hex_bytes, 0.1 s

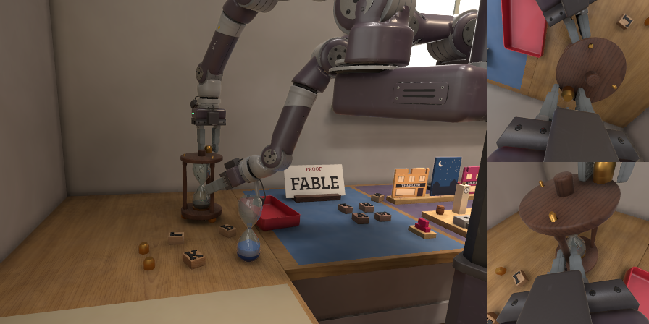R -82 259 858, -76 50 41, 47 0 88, 12. L -104 158 944, -1 100 1, -89 0 -45, 35. Base. Camera 365, 1 21 98, 100 -3 0

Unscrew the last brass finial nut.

800800800800800800FFF8068048018087FFACCA0E800800800
